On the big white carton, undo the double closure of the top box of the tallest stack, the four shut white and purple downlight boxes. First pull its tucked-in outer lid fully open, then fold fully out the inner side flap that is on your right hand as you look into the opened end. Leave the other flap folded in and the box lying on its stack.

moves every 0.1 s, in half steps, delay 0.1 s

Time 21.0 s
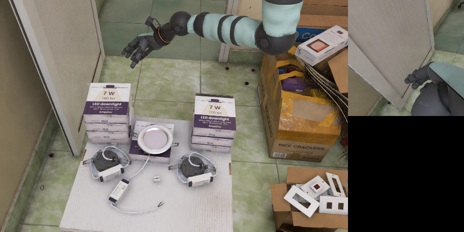C550 R464682469437564457469530590096t515487623i526606624m505606625r484607622l460602603e564617415

hold
hold
R498498501
hold
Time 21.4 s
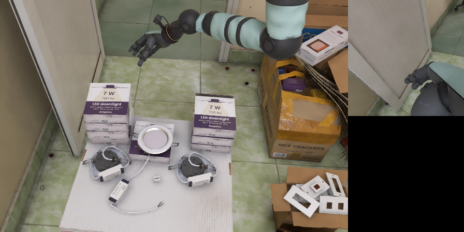C550 R468680469436564458470529591096t515487623i526606624m505606625r484607622l460602603e565617411

R500500500
hold
hold
hold
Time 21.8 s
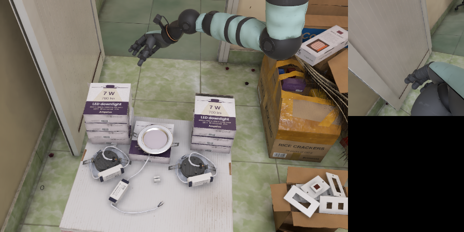C550 R469680469436564458470530591096t515487623i526606624m505606625r484607622l460602603e565617411

hold
hold
hold
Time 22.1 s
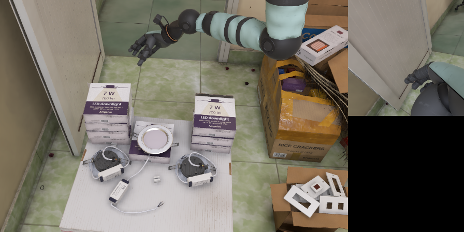C550 R469680469436564458470530591096t515487623i526606624m505606625r484607622l460602603e565617411

hold
hold
hold
hold
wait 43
done
